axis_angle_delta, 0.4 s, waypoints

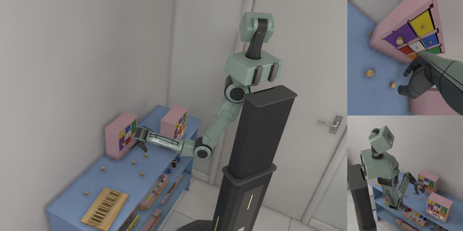R 488 275 83, 1 -41 -91, 100 5 -2, 19, tips 20 30 148, 20 83 150, 8 52 90, -14 48 79. Base. Camera -850 931 1375, 69 -44 -57, -49 -87 8

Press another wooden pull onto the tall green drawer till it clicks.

position: -0.1 -0.8 -1.7; rotation: 0.70 -0.07 -0.71 13.7; gripper: 1.8; thumb: 0.0 0.0 0.0; index: 0.0 0.0 0.0; middle: 0.0 0.0 -0.1; ring: 0.0 0.0 0.0
